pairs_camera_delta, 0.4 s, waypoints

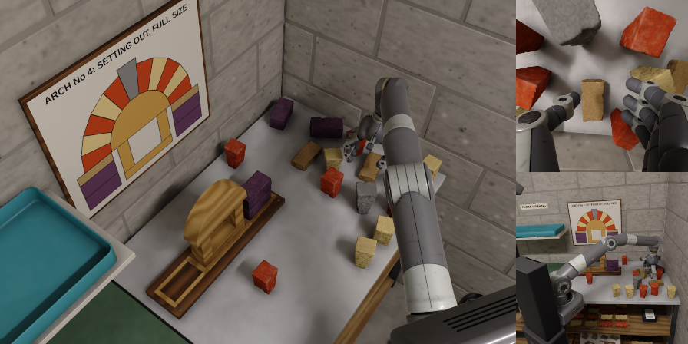R 353 -49 1674, -9 63 77, -88 -41 23, 69, tips 0 -47 176, 30 46 178, 0 45 178, -30 46 178. Base. Camera 1376, -1 -64 -77

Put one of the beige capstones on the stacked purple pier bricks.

position x=+29 y=+11 z=+50 rotation rx=+1.4 ry=+0.6 rz=-1.9 grip=+1 thumb thumb_x=+0 thumb_y=+0 thumb_z=+0 index index_x=+0 index_y=+0 index_z=+0 middle middle_x=+0 middle_y=+0 middle_z=+0 ring ring_x=+0 ring_y=+0 ring_z=+0 | base forward=+0 left=+0 turn_left=+0.0
